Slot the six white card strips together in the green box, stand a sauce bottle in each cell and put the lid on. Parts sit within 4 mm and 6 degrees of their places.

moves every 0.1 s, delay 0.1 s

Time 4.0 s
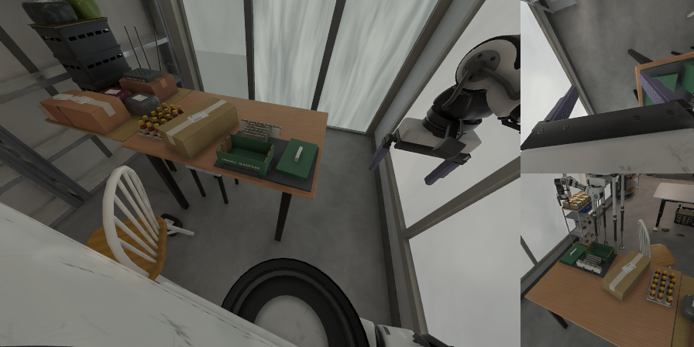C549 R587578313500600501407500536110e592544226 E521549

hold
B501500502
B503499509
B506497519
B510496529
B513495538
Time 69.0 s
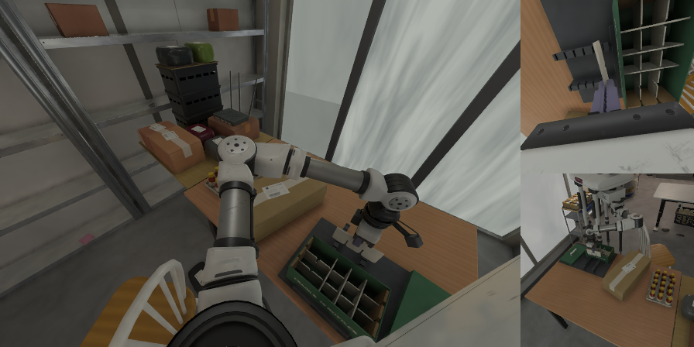C541 R578628311500600500439500421002e490561329 E479541

R487493496500480500500
R486495496500480500500
R486497496500480500500
R485498496499480500500
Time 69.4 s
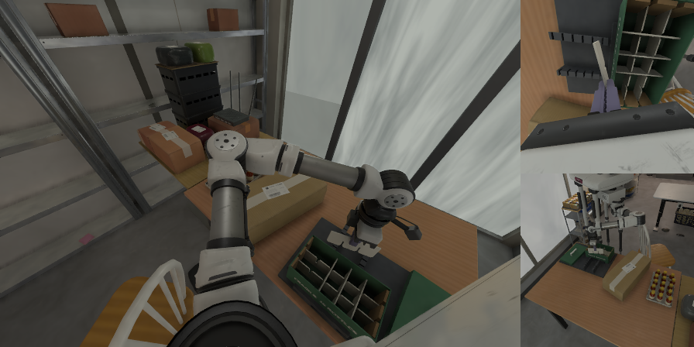C541 R572625309500600500464500407002e485558328 E479541

R485498496499480500500
R485499496500480500500
R485499496500481501500
R485500496500481501500
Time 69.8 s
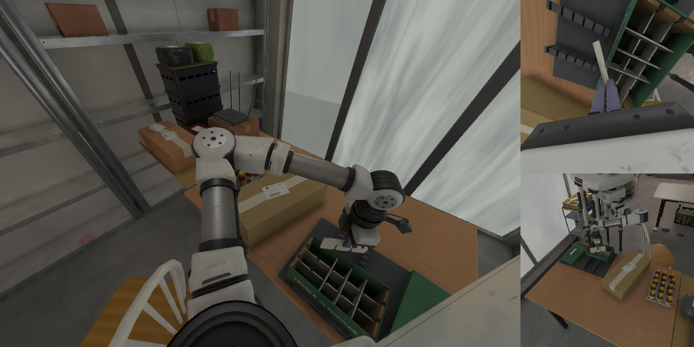C541 R566624308500600500492500400002e479555326 E479541

R484500496500480500500
R484500495500480500500
R484500496500480500500
R485501496500480500500
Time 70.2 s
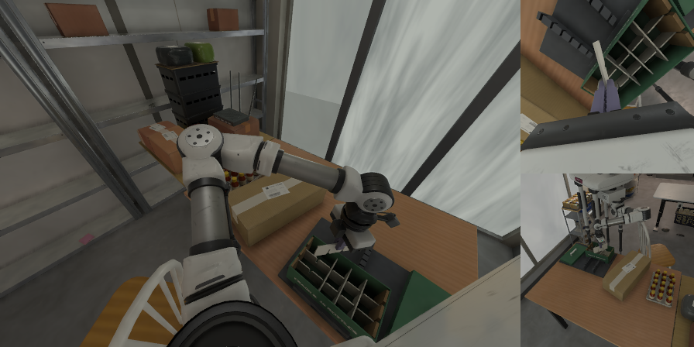C541 R560624306500600500520500402002e473552324 E479541

R485501496500480500500
R485502496500481500500
R485502496500481500500e485500494
R486503496500480500500e484513498
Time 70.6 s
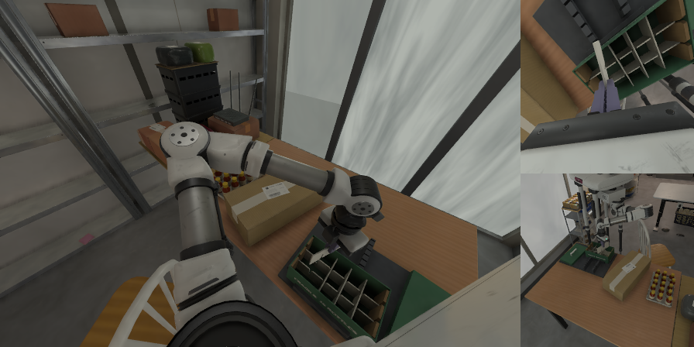C541 R553625304500600500547500412002e467549321 E479541

R486505496500480500500e484516499
R488507497500481500500
R491509497500483500500
R495506498500489500500
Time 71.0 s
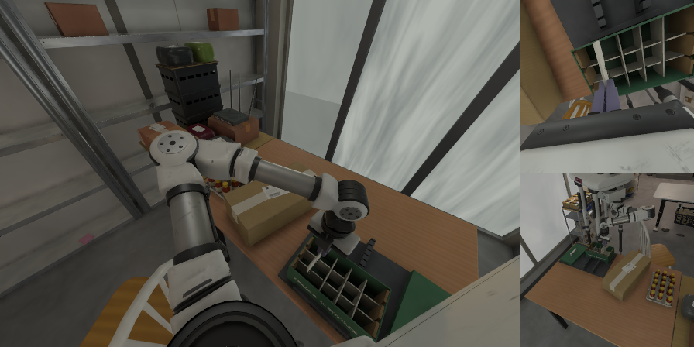C541 R548627303500600500569500428002e461553320 E479541

hold
hold
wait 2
R500504501
R500508501
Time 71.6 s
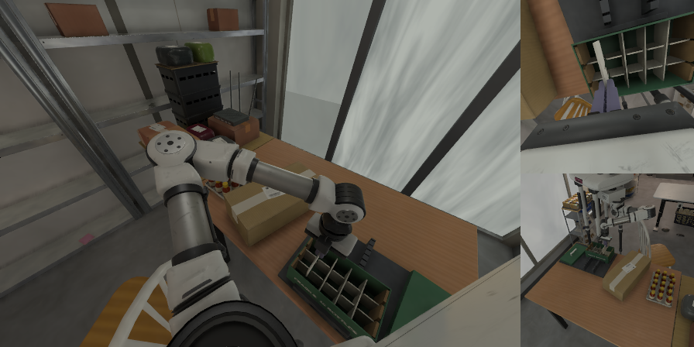C541 R547628303500600500574500433002e460553319 E479541

R501511500
R501514500
R500521500
R500527500
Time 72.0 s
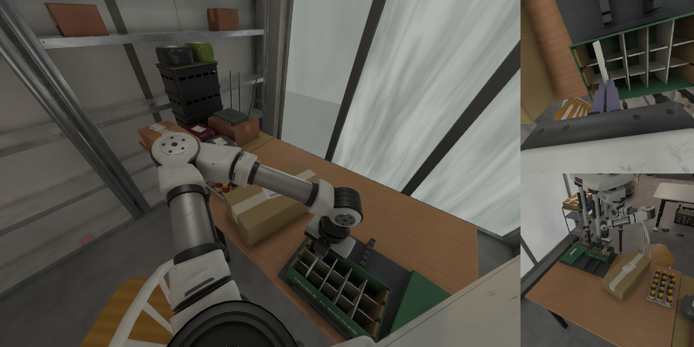C541 R547632303500600500574500433002e461555320 E479541

R500530500
R500531500
R500531500
R500530500
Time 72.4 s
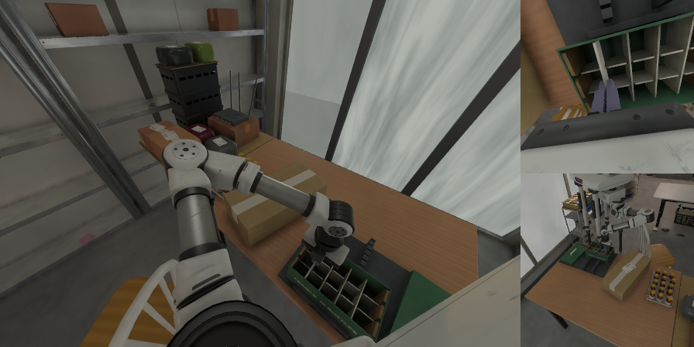C541 R547644303500600500574500433002e463561322 E479541

R500522500
R500512500
R499505500
hold
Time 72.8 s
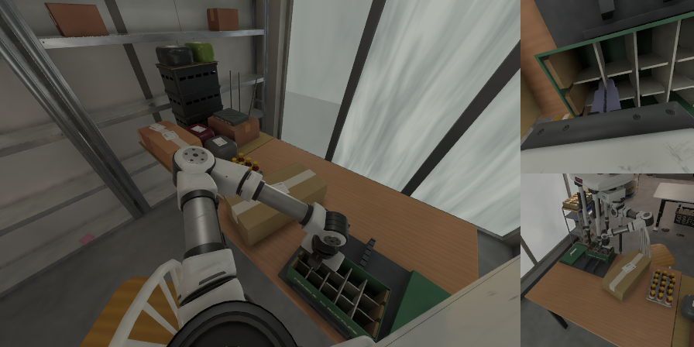C541 R547653303500600500574500433002e465565324 E479541

hold
R500502500500500500512
hold
hold
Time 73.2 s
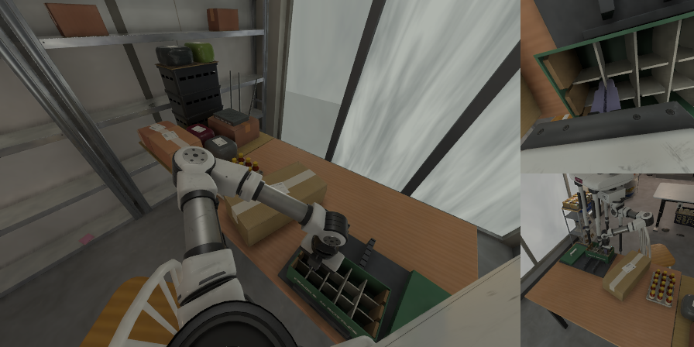C541 R547653303500600500574500433002e464565324 E479541

hold
hold
hold
R500495500
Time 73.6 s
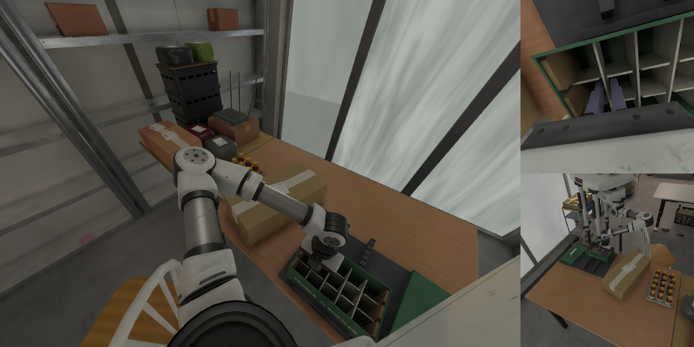C541 R547653303500600500574500433014e465566324 E479541

R499487500
R499475501
R500463501
R494459507500500500522
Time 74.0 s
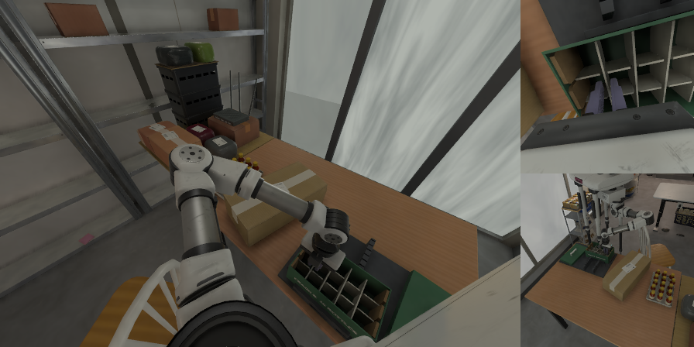C541 R547648303500600500574500433014e463563323 E479541

R483462517
R473471529
R466481536
R463489540e462504475
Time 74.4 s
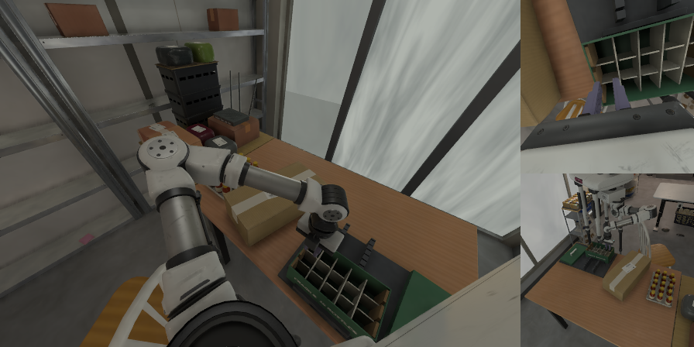C541 R541633309500600500574500433028e453555316 E479541

R462493541
R462495542
R462497541
R462499541
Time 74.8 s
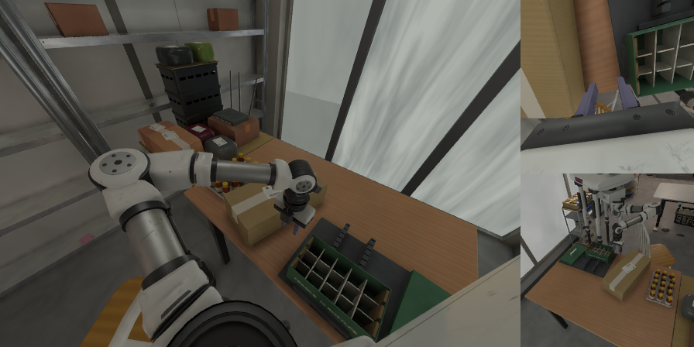C541 R526629326501600500574499433036e439556306 E479541

R462500541
R462500542
R462500541
R463500541
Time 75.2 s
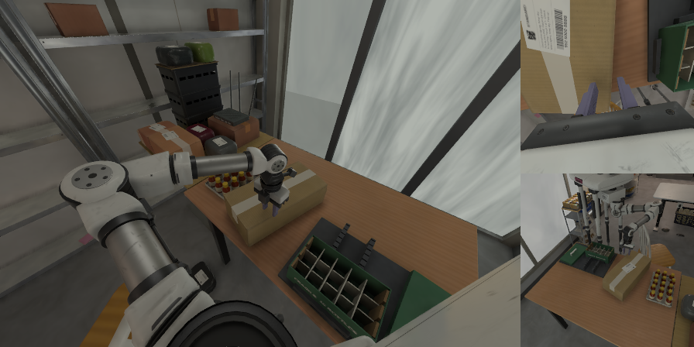C541 R510629343501600499574499433036e432558300 E479541

R462500541
R462500542
R462500542
R463500541501501501500
